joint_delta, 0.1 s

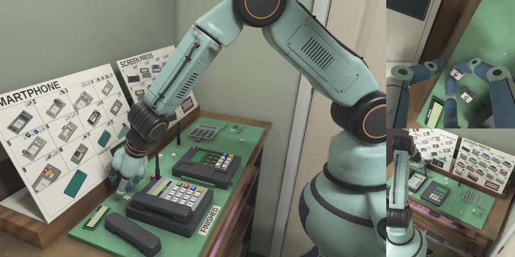R joints -22 37 101 -53 19 -102, 565 173 32, 43 -7 -90, -89 14 -44, 23, tips 0 -20 146, 17 11 146, -16 10 146. Torso joints 282. Base. Camera 159 755 526, 29 -86 -41, -95 -32 2

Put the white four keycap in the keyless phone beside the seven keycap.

R501471505550515446507t500498500i505501501m497501501 B500500500
